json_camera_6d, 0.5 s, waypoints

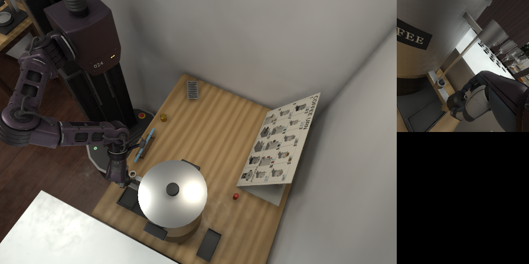R -262 170 985, -5 47 88, -10 88 -47, 21, tips 13 15 105, 13 59 105, 5 38 53, -8 36 47, -19 35 43. Base. Camera 1152, 5 -47 -88
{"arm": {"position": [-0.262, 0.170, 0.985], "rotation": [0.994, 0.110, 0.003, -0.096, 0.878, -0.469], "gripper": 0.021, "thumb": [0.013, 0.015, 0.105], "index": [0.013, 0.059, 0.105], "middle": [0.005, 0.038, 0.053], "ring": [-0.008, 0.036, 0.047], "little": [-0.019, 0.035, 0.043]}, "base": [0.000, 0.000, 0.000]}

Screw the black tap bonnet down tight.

{"arm": {"position": [-0.261, 0.170, 0.987], "rotation": [0.793, -0.519, 0.318, 0.606, 0.720, -0.338], "gripper": 0.027, "thumb": [0.013, 0.011, 0.105], "index": [0.013, 0.065, 0.105], "middle": [0.005, 0.037, 0.057], "ring": [-0.008, 0.034, 0.050], "little": [-0.018, 0.034, 0.046]}, "base": [0.000, 0.000, 0.000]}
